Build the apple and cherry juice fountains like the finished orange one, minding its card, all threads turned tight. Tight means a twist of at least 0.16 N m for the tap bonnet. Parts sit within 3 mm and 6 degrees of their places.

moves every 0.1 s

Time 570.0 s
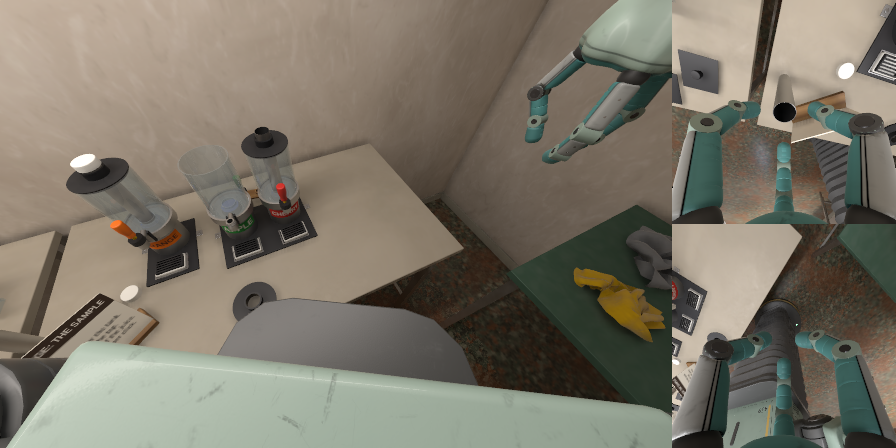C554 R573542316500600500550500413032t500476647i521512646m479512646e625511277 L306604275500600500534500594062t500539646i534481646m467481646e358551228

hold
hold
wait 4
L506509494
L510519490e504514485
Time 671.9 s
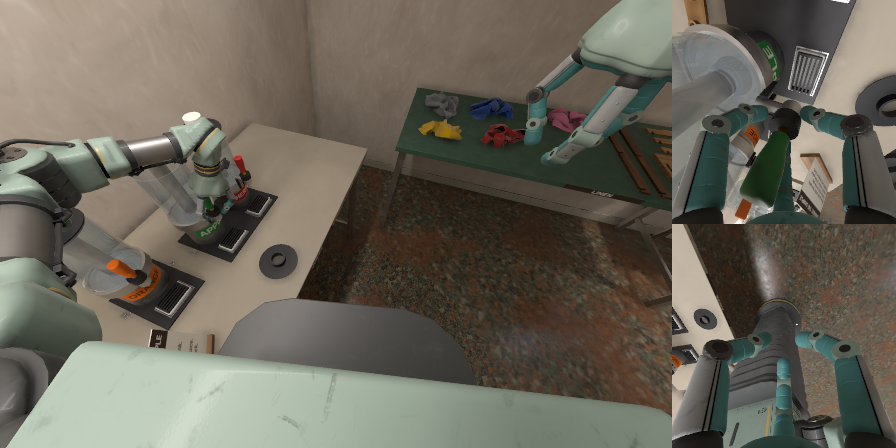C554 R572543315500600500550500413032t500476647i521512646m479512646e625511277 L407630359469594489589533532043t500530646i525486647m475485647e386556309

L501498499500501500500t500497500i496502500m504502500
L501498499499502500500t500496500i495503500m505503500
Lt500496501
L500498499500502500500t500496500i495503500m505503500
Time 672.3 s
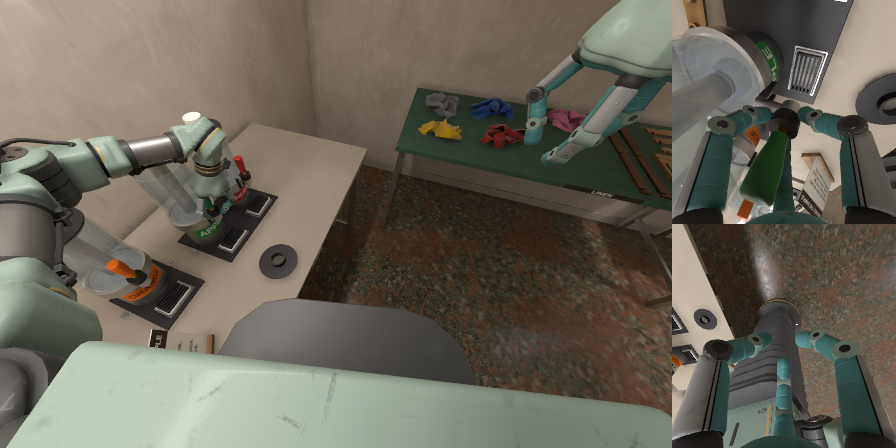C554 R573543315500600500550500413032t500476647i521512646m479512646e625511277 L407630359469594489589533530035t500527647i521488647m479488647e387556309

Lt500501500i498501500m505503500
L500498498500505500500t500495498i494504497m506504497
L500499497500519500500t500489496i488507494m512507494
L500499497500536500500t500487495i485508492m514507492e490500491
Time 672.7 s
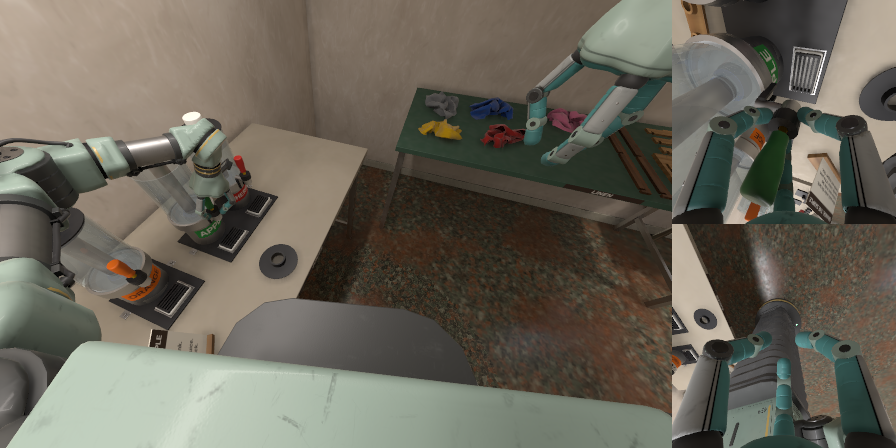C554 R572543315500600500550500413032t500476647i521512646m479512646e625511277 L407630359468594493592533519032t500525647i520488647m480490647e386556309

L500499496500550500500
L500498495500556500500i487509493m514507493
L499498495500558500500t500488496i486510493m515507493
L499498495500559500500t500487495i485510492m516508492
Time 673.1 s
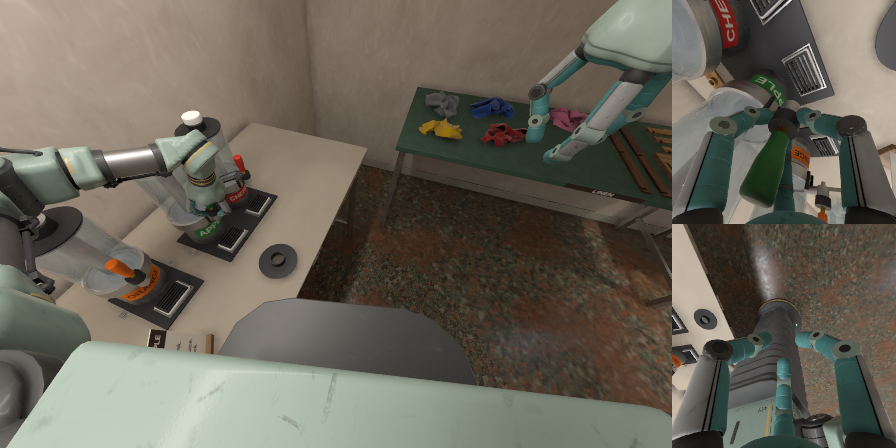C554 R572542315500600500550500413032t500476647i521512646m479512646e625510276 L407630359470595514585533459031t500525646i519489646m480489646e379554302

L499498495500559500500i485510492
L498498496500556500500
L499498496500540500500t500488495
L499498497
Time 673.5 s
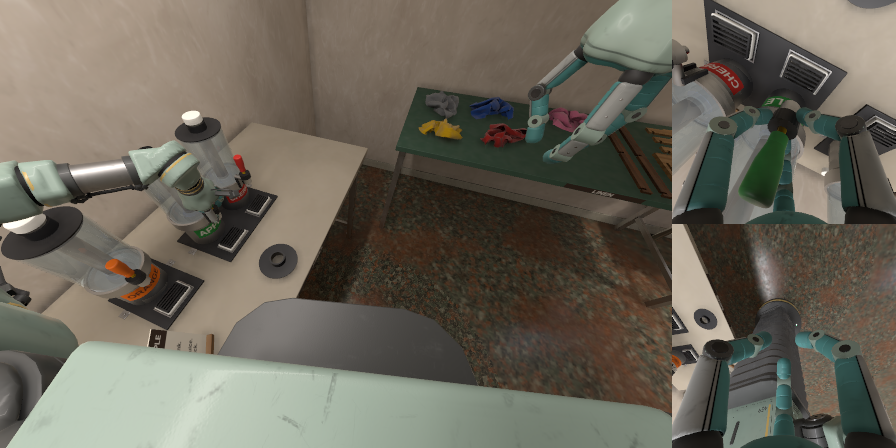C554 R573542315500600500550500413032t500476647i521512646m479512646e625510276 L407630359483595528548533419031t500524646i520488646m480489646e372553293

L500498498500507500500
L500498498
hold
hold
L500498498500498500500t500494498i492506497m508504497
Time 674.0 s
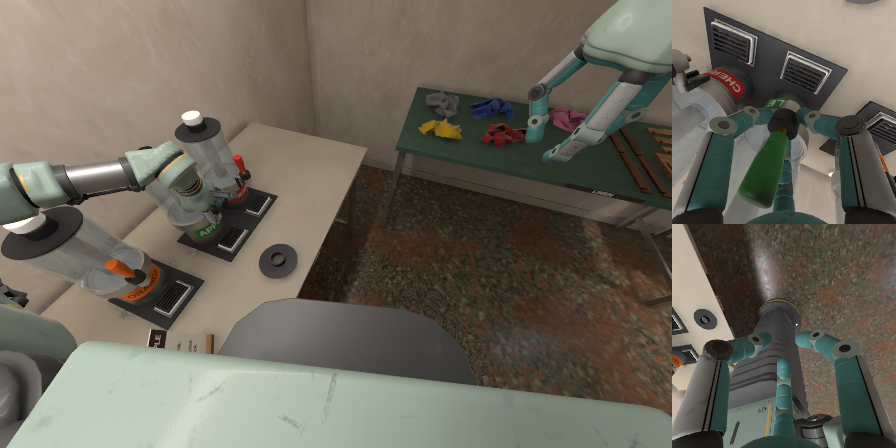C554 R572542315500600500550500413032t500476647i521512646m479512646e625510276 L407630359484595528546532417031t500524646i520488646m481489646e371553292

L500497498500495500500t500501500i499500500m501500500
L501497499500479500500t500502500i501499500m499499500
L501498500500462500500t500503500i502499500m498499500
L502499501500448500500t500503500i502499499m497499500
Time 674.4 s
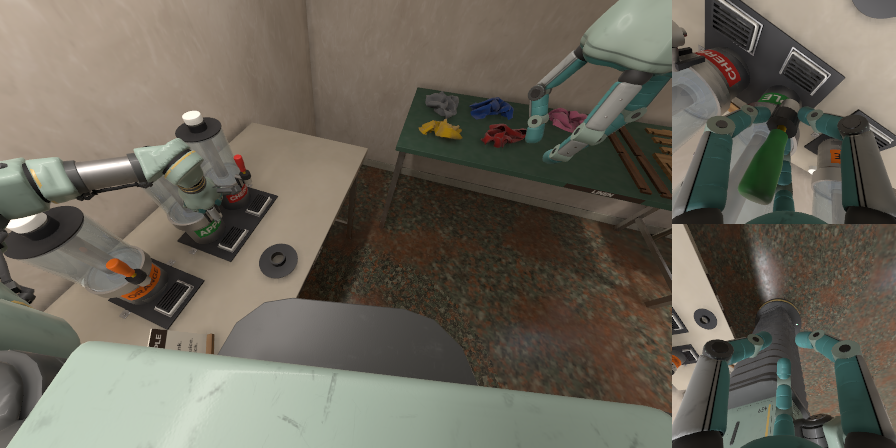C554 R573542315500600500550500413032t500476647i521512646m479512646e625511277 L407629359479595525561532427035t500527646i522487647m479488646e373553295

L502499501500443500500m497499500
L503499502500441501500t500501500i502499500m497498500
L502498502500441501500i502499500m497499500
L501498501500441501500m498499500
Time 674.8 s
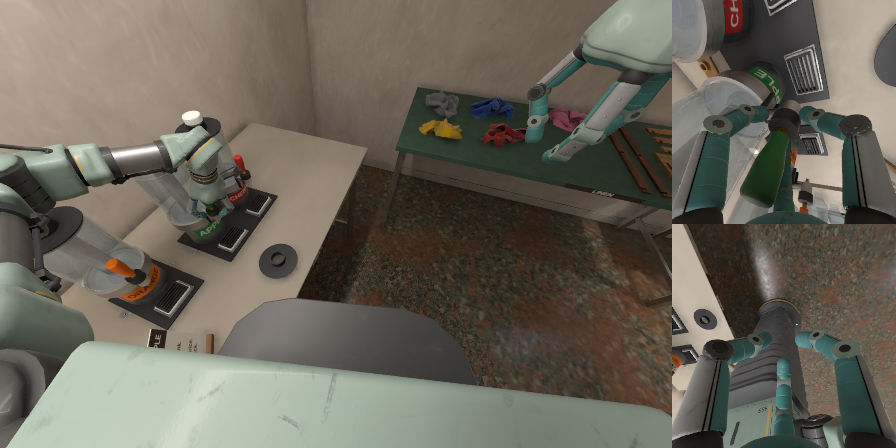C554 R572543315500600500550500413032t500476647i521512646m479512646e625510277 L407630359468595503594533490041t500529646i525486647m475486647e381554304

L500498501500444500500t500501500
L500499500500460500500
L500499499
hold
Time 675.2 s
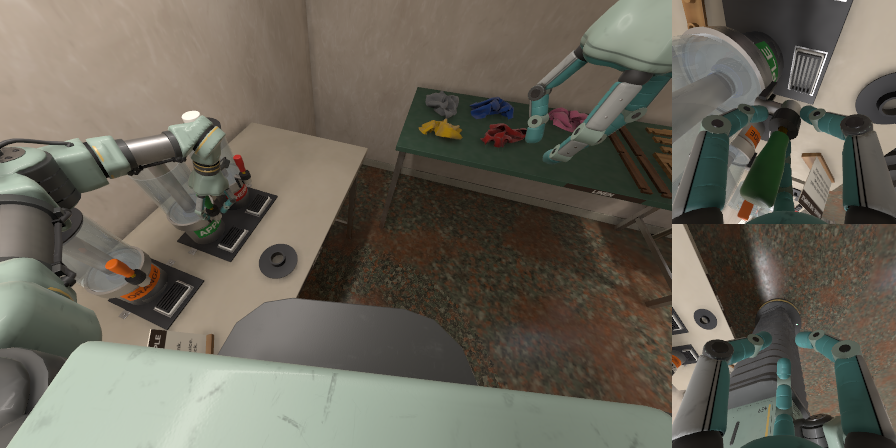C554 R572542315500600500550500413032t500476647i521512646m479512646e625510276 L407630359469595489589533531043t500529646i525485647m475486647e386556309

hold
hold
hold
Lt500496500i496502500m504502500
L501498499
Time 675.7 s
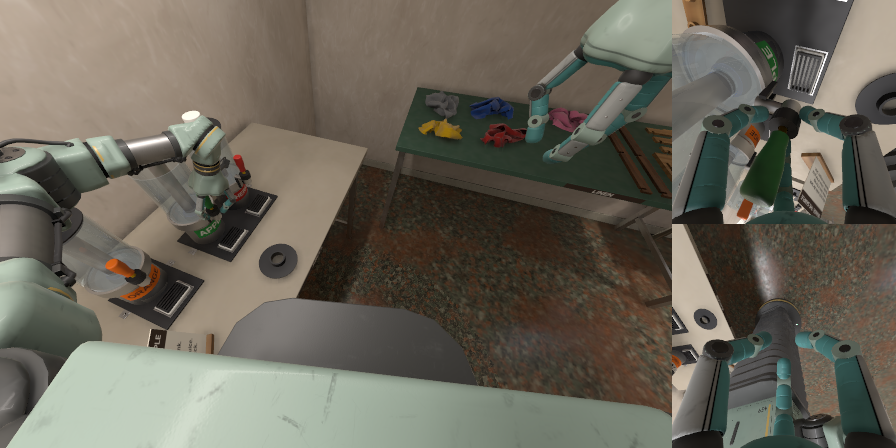C554 R573542315500600500550500413032t500476647i521512646m479512646e625510277 L407629359469595489589533531039t500528646i524486647m476487647e386556309

Lt500496500i496502500m504502500
L501498499501501500500t500501500i496503500m504502500
Li496503500m504502500
L500499498500505500500i500501500m505503500
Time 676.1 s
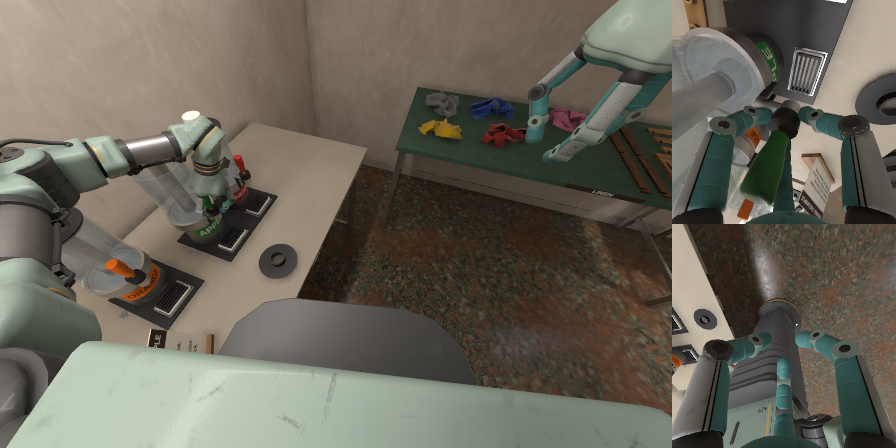C554 R572542315500600500550500413032t500476647i521512646m479512646e625510277 L407629359469595490590532530034t500528646i521488647m480488647e386556309

L500499497500519500500t500494499i493504497m507504497
L500499497500536500500t500487496i485508492m514508492
L500499497500550500500t500483493i479512488m520511488
L500499496500556500500m520510489
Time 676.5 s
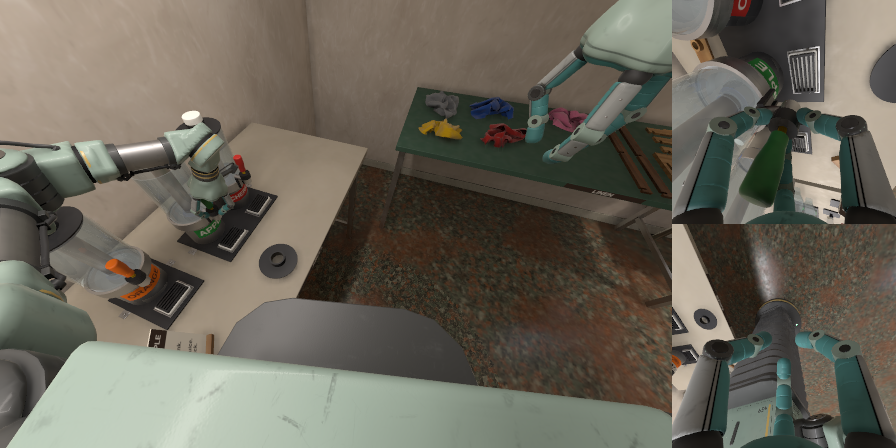C554 R572542315500600500550500413032t500476647i521512646m479512646e625510277 L407630359468595500595532499030t500525646i519488646m481490646e383555306

L500498496500559500500t500490496i487509493m514506493
L499498496500559500500
L499498496500559500500t500491497
L499498496500556500500i486509493
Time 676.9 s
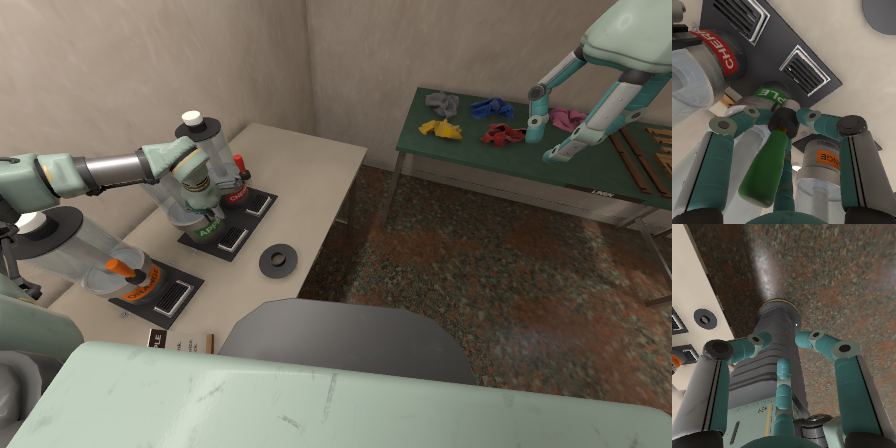C554 R573542315500600500550500413032t500476647i521512646m479512646e625510277 L407630359477595523567532433030t500524646i520488646m481490646e375553297

L499498497501540500500t500490496i485510492m515507492
Lt500488495i483511491m517508491
Lt500487494i481512489m518509490
L501498498t500486494i480512489m519510490
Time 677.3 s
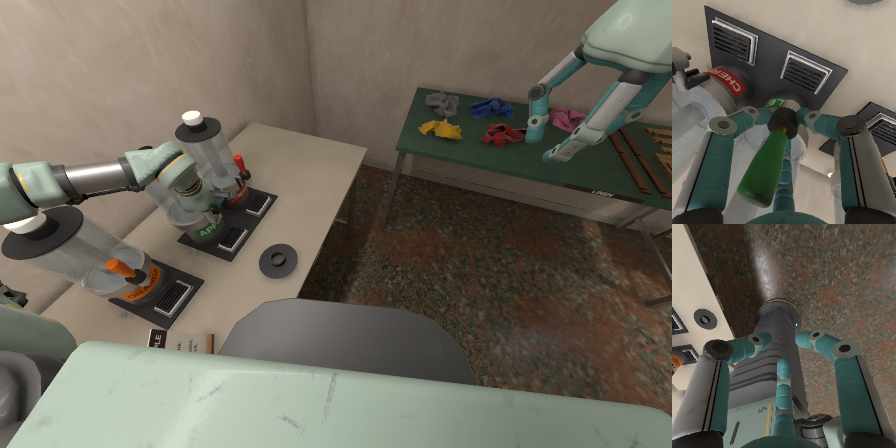C554 R573542315500600500550500413032t500476647i521512646m479512646e625510277 L407630359484595529547533418030t500524645i520488646m482490646e371553292

hold
Lt500489496i483511491m516508492
Lt500494498i491506496m509504496
L501498498500499501500t500500499i499500500m500501500
L501498498500489501500t500501500i501499500m499500500
L502498499500471500500t500503500i502499500m498499500
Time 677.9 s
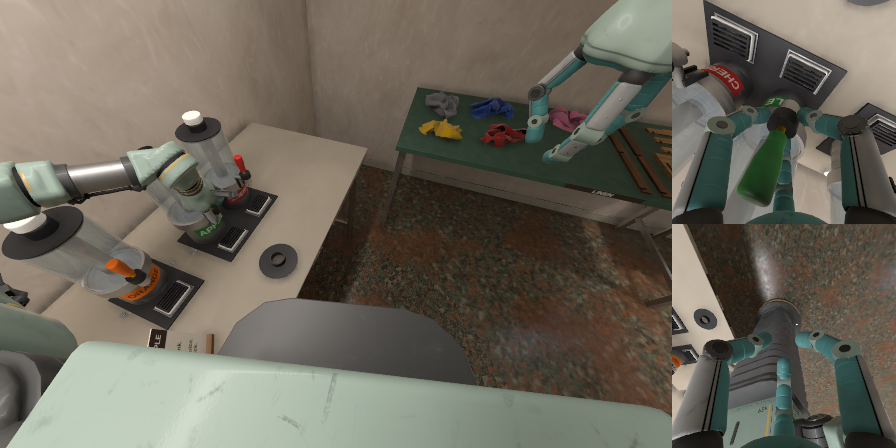C554 R573542315500600500550500413032t500476647i521512646m479512646e625511277 L407630359482594527552533421034t500525645i522487647m480488646e372553292

L502498500500455500500t500503500i502499499m498499499
L503498501500445500500
L502498502500442500500t500499500
L502499502500441500500t500499500i501499500m496498500
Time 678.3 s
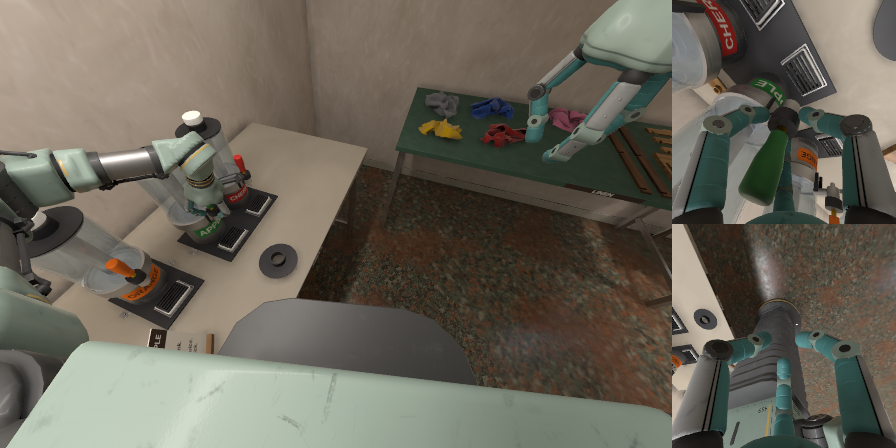C554 R573542315500600500550500413032t500476647i521512646m479512646e625511277 L407629359471595514585532459037t500528645i523486646m479488645e378554301

L501499502500441500500t500501501i502499501m496498501
L500499501500441500500
L500498501500451500500
L500498499500470501500t500501500
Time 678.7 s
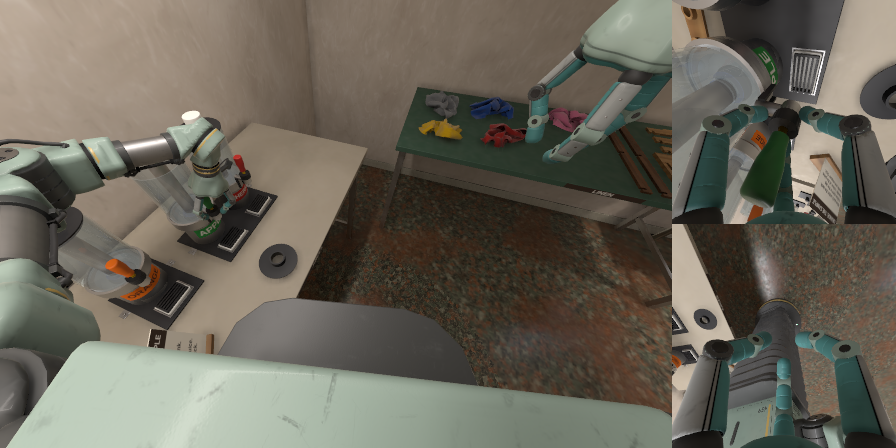C554 R572542315500600500550500413032t500476647i521512646m479512646e625510277 L407630359469595491591532526042t500528646i525485647m475486646e385556308

hold
Lt500501500
hold
hold
Lt500497500i496503499m503502500
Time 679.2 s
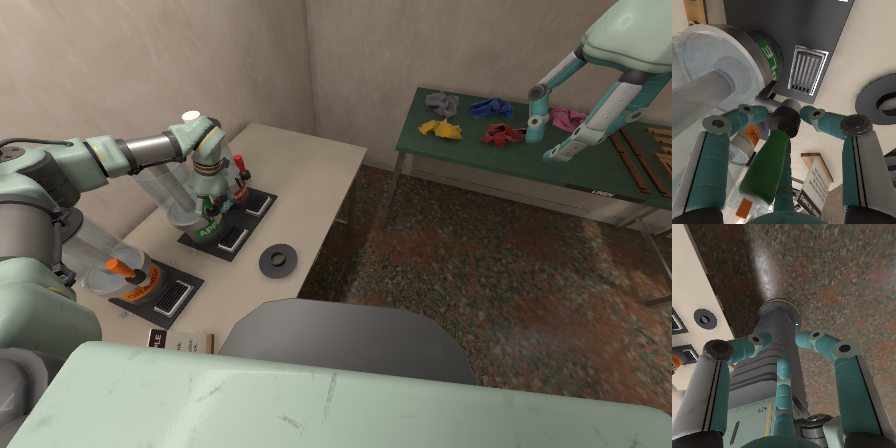C554 R572542315500600500550500413032t500476647i521512646m479512646e625510277 L407629359469594489589533531042t500529646i525485647m475486646e386556309

L500499500t500496500m504502500
L500499500500501499500t500496500i495503500m504502500
Lt500501500i496502500m504502500
L500499498500502499500i501500500m504502500
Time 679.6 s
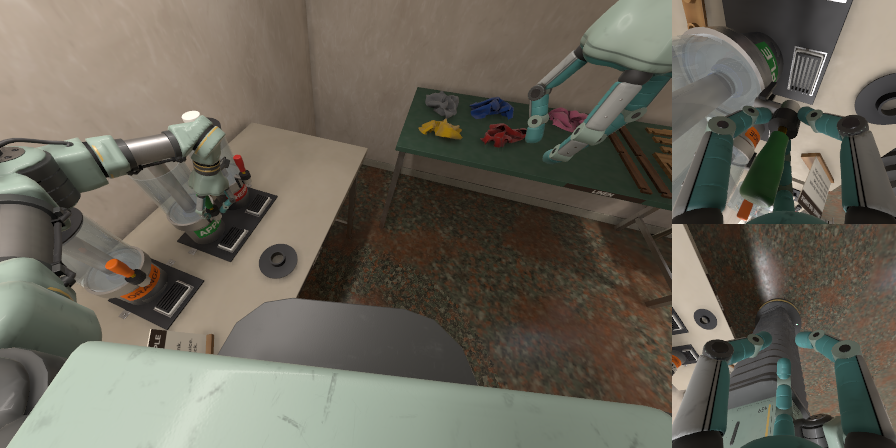C554 R572542315500600500550500413032t500476647i521512646m479512646e625510277 L407629360470595489590532531035t500527646i521488647m479488647e386556309

L500499498500505500500t500496499i497502498m504502498
L500499498500519500500t500489497i488507495m511506495
L500499497501536500500t500487496i485509493m514508493
L500499496501550500500
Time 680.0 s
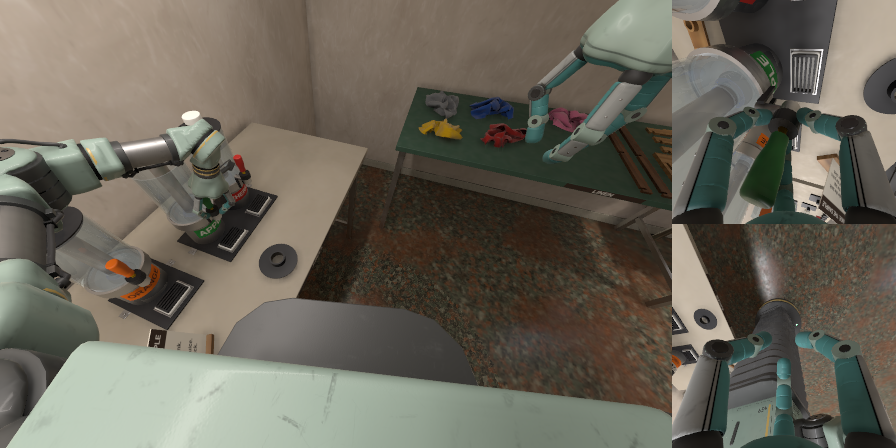C554 R572542315500600500550500413032t500476647i521512646m479512646e625510276 L407630359468595498595532507031t500525646i519488646m480489646e384555307

L500499495501556500500
L499499495500558500500t500490496
L499499495500559500500t500488495i486510492m516507492
L499499496500559501500t500487494i483511491m518508491
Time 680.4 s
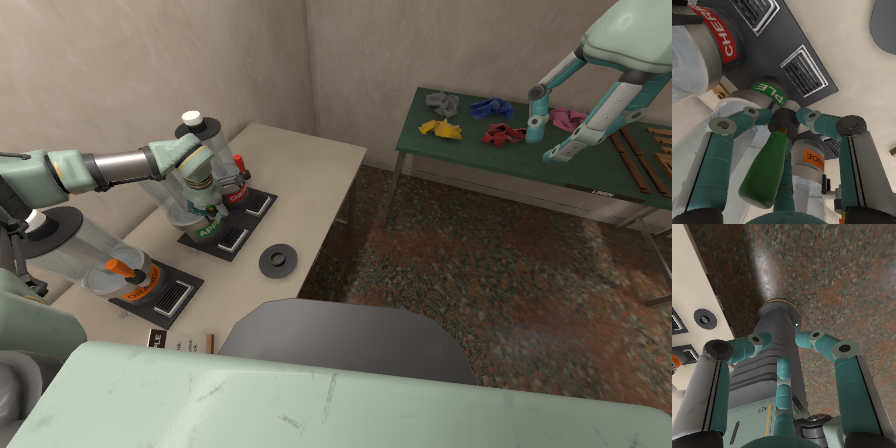C554 R572542315500600500550500413032t500476647i521512646m479512646e625510276 L407630359474595519577532445031t500524646i519488646m481489646e377553300

L498498496500556501500t500485494i481512490m520509490
L499498497501540500500t500486494
hold
L500498498i481513489m519510490
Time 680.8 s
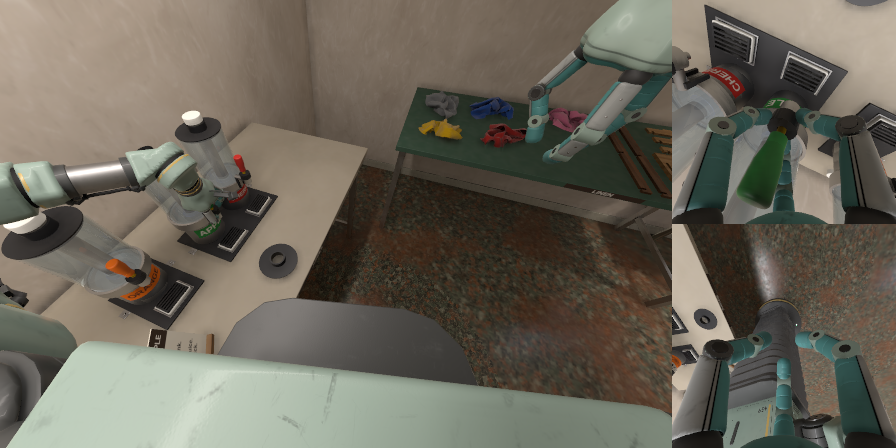C554 R573542315500600500550500413032t500476647i521512646m479512646e625510277 L407630359485595529547533418030t500524646i520488646m481489646e371553292

hold
hold
hold
L500498498500499501500t500493498i490507496m510505496
L500498498500495501500t500499500i499500500m501500500
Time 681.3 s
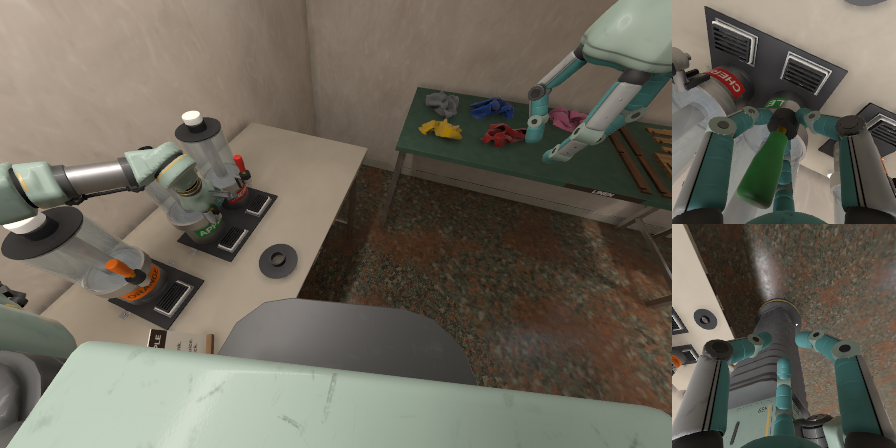C554 R573542315500600500550500413032t500476647i521512646m479512646e625510276 L407630359485595529547532418030t500524646i520488646m481489646e371553291

L501498499500480500500t500501500i501499500m499499500
L502498500500463500500t500502500i502499500m498499500
L502499501500449500500t500503499i502499499m497499499
L503499502500443500500
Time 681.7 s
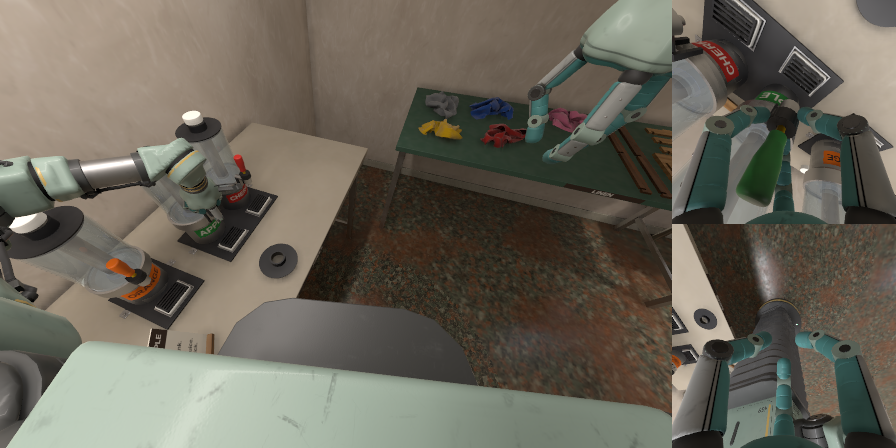C554 R573542315500600500550500413032t500476647i521512646m479512646e625511277 L407630359476595521572532439036t500527646i523486647m479487646e375553297

L502499502500441500500t500501500i502499500m497499500
L502498502500441500500t500501501m497499501
L501498501500441500500t500501501
L500498501499444500500t500501501i501500500
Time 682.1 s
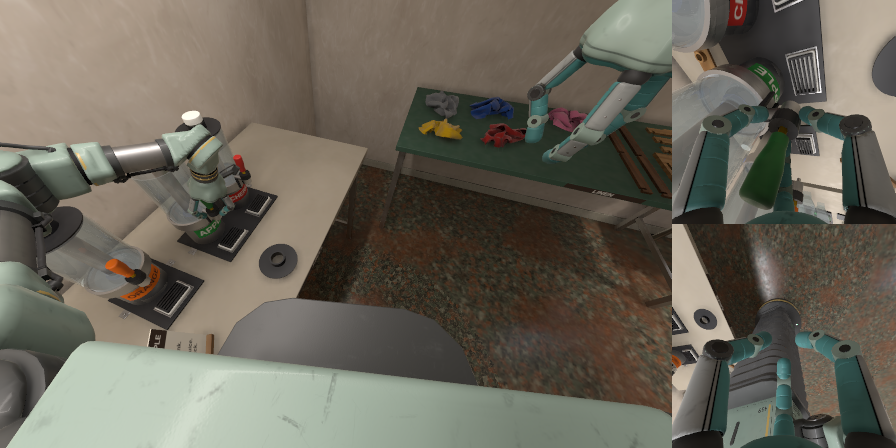C554 R572543315500600500550500413032t500476647i521512646m479512646e625510277 L407630359468595504594532491041t500528646i524485646m476486646e383555306

L500498500500460500500i501500500
Lt500501500
hold
hold
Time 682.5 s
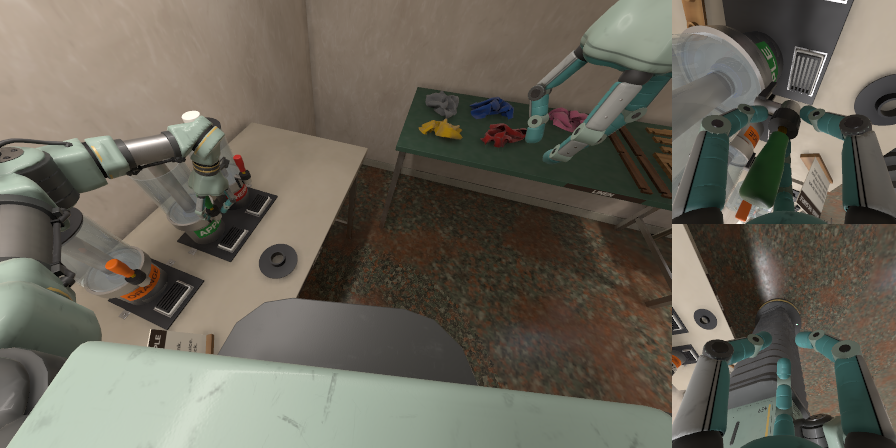C554 R572542315500600500550500413032t500476647i521512646m479512646e625510276 L407630359470595489589532532042t500529647i525485647m475486646e386556309

hold
hold
L501499499499501501500t500495500i496503500m504502500
hold
Lt500495500i496502500m504502500
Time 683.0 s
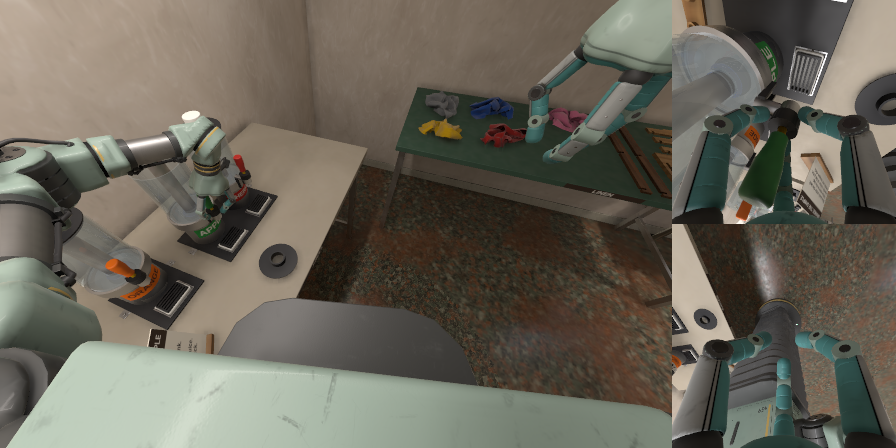C554 R573542315500600500550500413032t500476647i521512646m479512646e625510277 L407630359469594489589533531036t500526647i523487647m478487646e387556309

L500498498500501500500t500500501i496502500m504502500
L499498498500502500500t500501500i496502500m504502500
L499498498500505500500t500497499i497502499m503502499
L500499497500519500500t500489496i489506495m510506495
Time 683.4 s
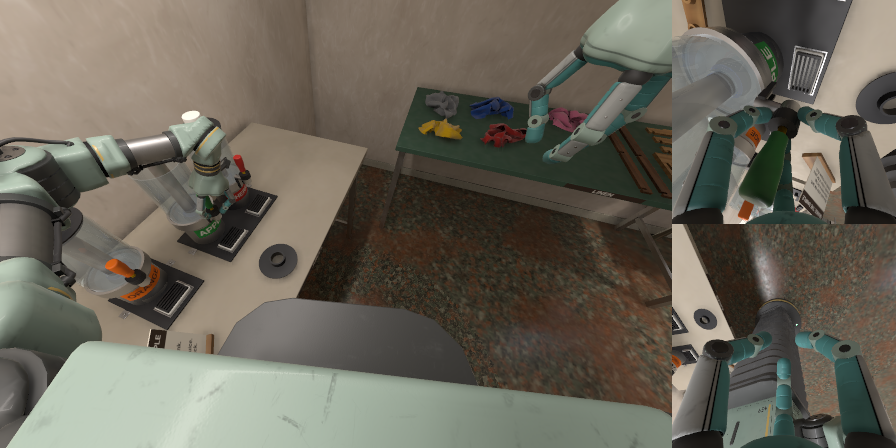C554 R572542315500600500550500413032t500476647i521512646m479512646e625510277 L407630359469594489590533529033t500526647i521488647m480489647e386556309

L500499497500536500500t500483493i482510490m517509491
L500499496500550500500t500482492i480511489m519510489
L500498495500556500500
L499498495500559500500t500484493i482513489
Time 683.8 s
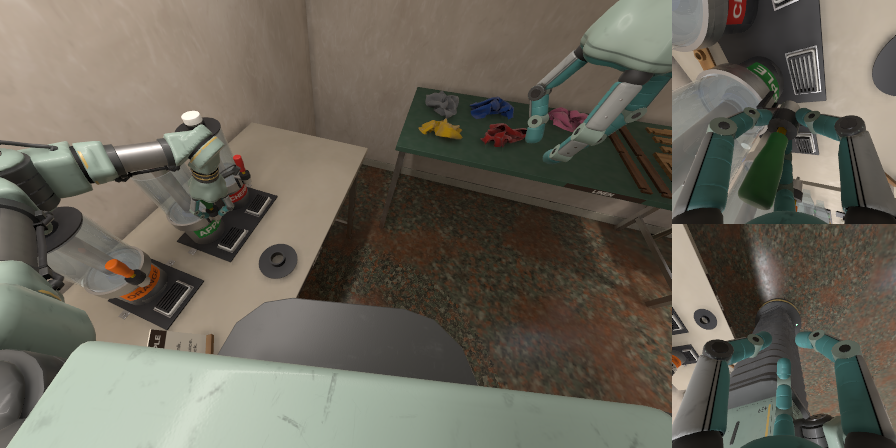C554 R572542315500600500550500413032t500476647i521512646m479512646e625510276 L407630359468595505593533483030t500524646i518487646m480491646e381554304

L499498495500560500500m520508490
L498498495500560500500i484516490m522507490
L497498495500557500500
L499498497500541500500i485521488m521502491
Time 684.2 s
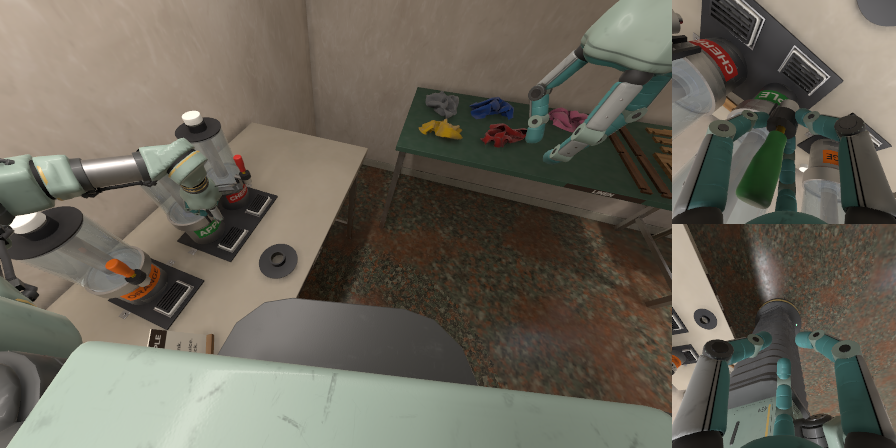C554 R572542315500600500550500413032t500476647i521512646m479512646e625510276 L407630359477595522567532433029t500523646i517483647m480495645e373552295

Li486524487m521497492
Li485525487m520494493
Lt500487495i485526487m521493493
hold
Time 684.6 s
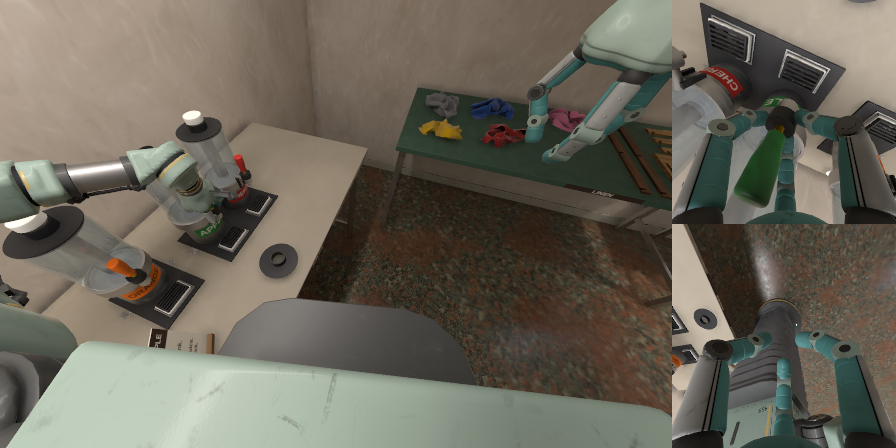C554 R573542316500600500550500413032t500476647i521512646m479512646e625511277 L407630359484595527547532418028t500522645i519483647m482493645e372552293

Li485526486
Lt500493497i490512494m509502496
L502498499501500500500t500499500i499499500m500501500
L502498500501489500500t500501500i501499500m499500500
L502498501501471500500t500502500i502499500m499499500
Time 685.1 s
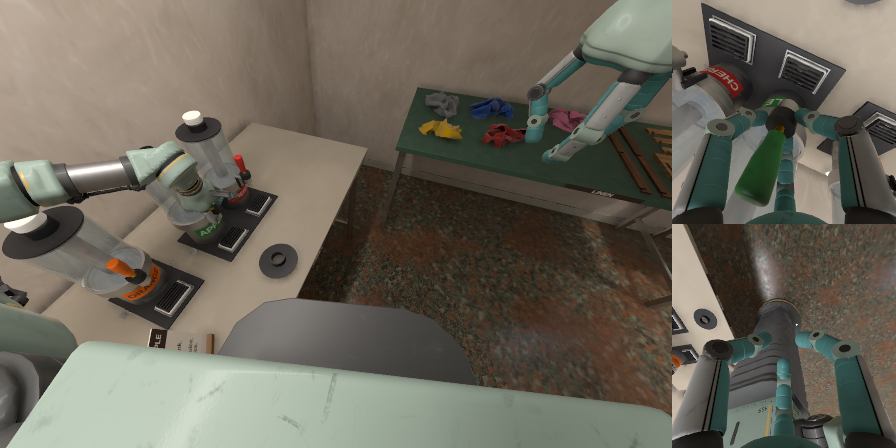C554 R573542315500600500550500413032t500476647i521512646m479512646e625511277 L407630359483595527549532419032t500523646i520482648m480492646e372552293

L503499501500455501500t500504499i503499499m498498499
L503499501500445501500i503499499m497499499
L502499501500442501500i502499500
L501498502501441501500t500501500i502500500m497498500
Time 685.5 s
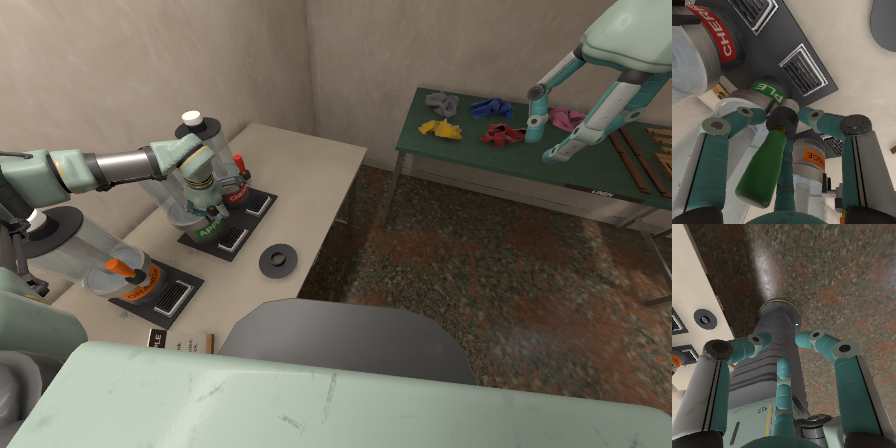C554 R573542315500600500550500413032t500476647i521512646m479512646e625510277 L407630359471595514585532459038t500527645i524481647m478490645e378553301

L501498501500441500500t500501501i502502500m497497501
L501498501500441500500t500501501m498497501
L500498500500451500500t500501501
L500499500500470501500i500501500
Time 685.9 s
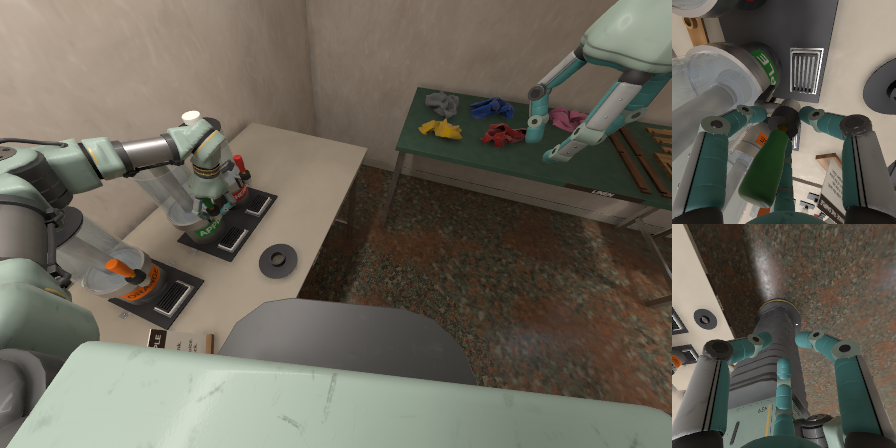C554 R572542315500600500550500413032t500476647i521512646m479512646e625510277 L407630359469595492592532521042t500528646i525483647m476487646e386555309

L500499499m499499501
Li500501500
hold
Lt500501500m500499500
Lt500497500i496503499m504501500
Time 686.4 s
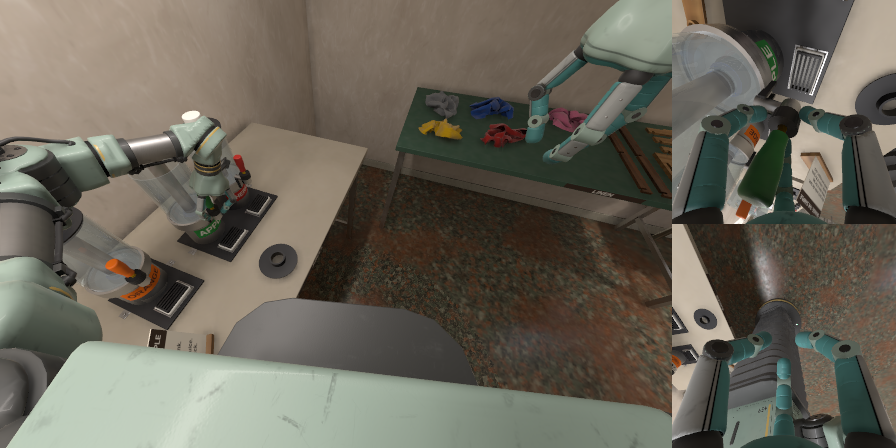C554 R572542315500600500550500413032t500476647i521512646m479512646e625510277 L407630359469594488589533531043t500529646i526484647m475486646e387556310

L500499499501501499500t500496500i495504499
Lm504502500
L500498499t500501500i496503500m504502500
L500498499501501500500t500502500i501500500m504502500
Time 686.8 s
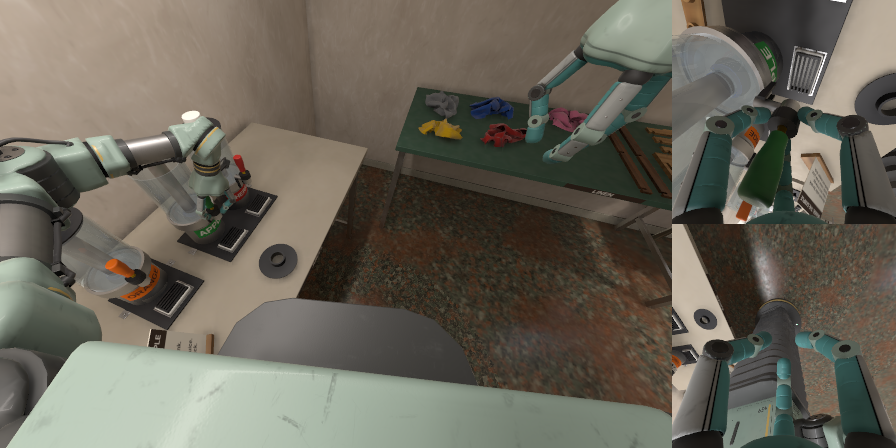C554 R573542315500600500550500413032t500476647i521512646m479512646e625510276 L407630359470595489589532531035t500527647i522487646m479488646e386556309

L500498499501502500500m504502500
L500499499500505500500m504502500
L500499498500519500500t500499500i499501500m501501500
L501499497500536500500t500493498i492505497m507504496
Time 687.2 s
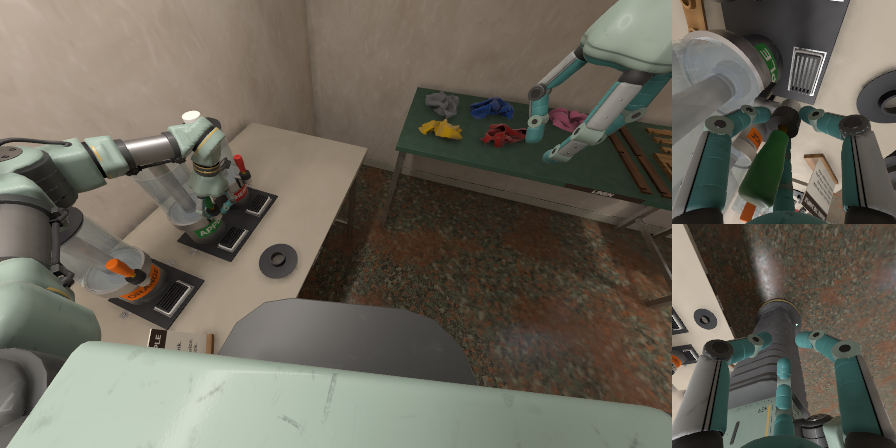C554 R573542315500600500550500413032t500476647i521512646m479512646e625510277 L407630359469595491591532528035t500528647i523487646m482489647e386555309

L500499496501550500500t500490497i488507495m512506494
L500498496501556500500t500493497i490506496m511505495
L499498497501559500500t500493497i489510494m513503495
L499498497500559501500t500491497i488514493m515501494
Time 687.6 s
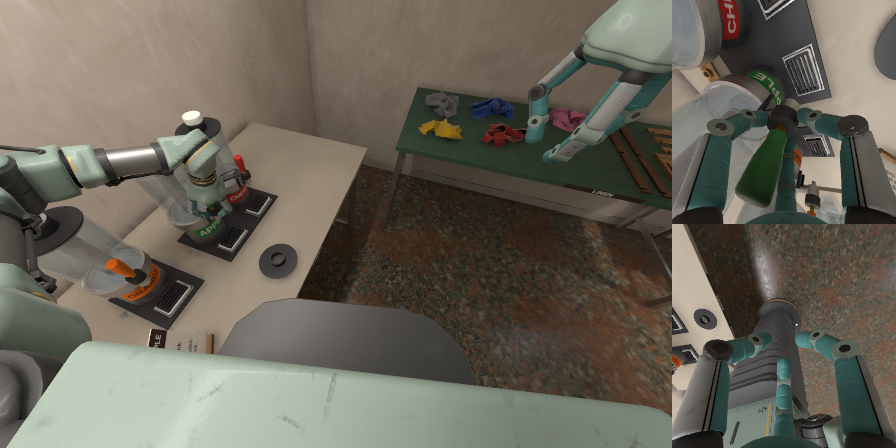C554 R573542315500600500550500413032t500476647i521512646m479512646e625510277 L407630359470595512589532468031t500525645i518483646m482495645e379553302

L500498497500560501500t500489496i488518491m517500493
L500498497500556501500t500488496i486520490m517499493
L501498498501540500500t500488495i485523488m520498492
L502497499501522500500i487526488m518493494
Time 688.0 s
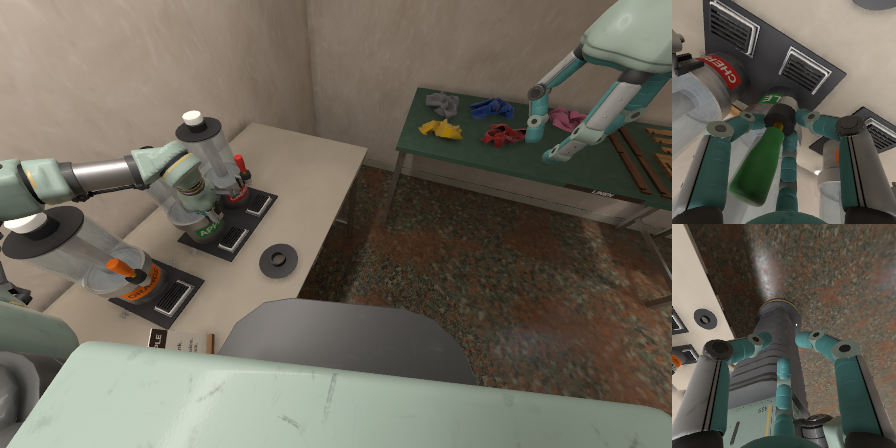C554 R573542315500600500550500413032t500476647i521512646m479512646e625511277 L406630359482595527552533421026t500522645i517479646m486501642e372552293

L504497499i489530488m517489496
Lm516487497
hold
hold
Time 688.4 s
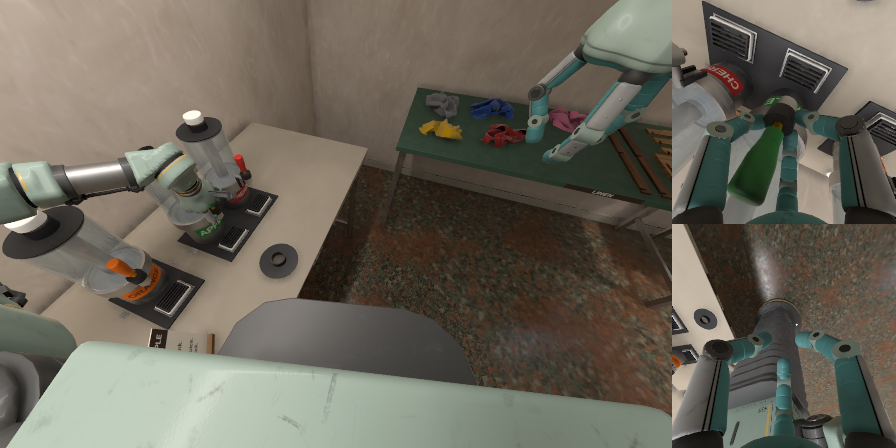C554 R573542315500600500550500413032t500476647i521512646m479512646e626511277 L407630359484594529547533418026t500522644i517479646m486501642e372552292

L505497499500500500500t500495498i491514495m508494499
L505497499500499500500t500500499i499500500m501500500
L505497500500497500500t500502500i502500500m499499500
L504497500500494500500t500503500i504500500m498498500
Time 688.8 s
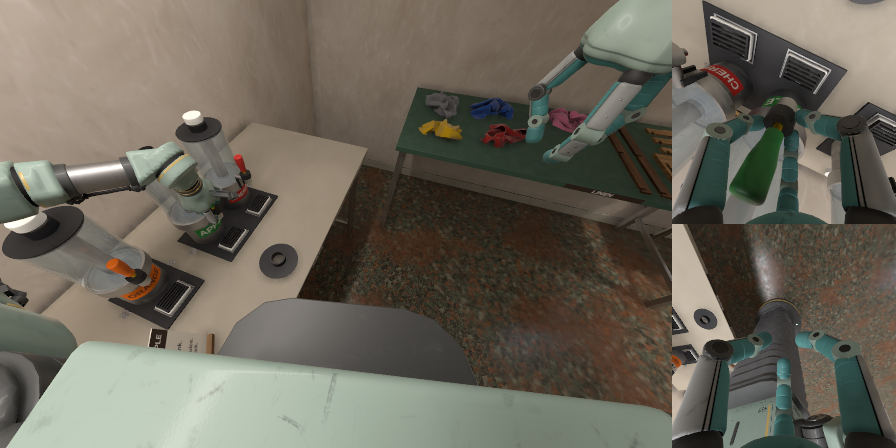C554 R573542315500600500550500413032t500476647i521512646m479512646e625511277 L407630359484595528549532419031t500523644i517476647m483501643e372552292

L503497500500491500500t500504501i505500500m498497500
L502496500500487500500t500509501i508500500m491491501
L501494500500480500500t500510501i510502500m486484502
L501490500500472500500t500507501i509504500m485482502
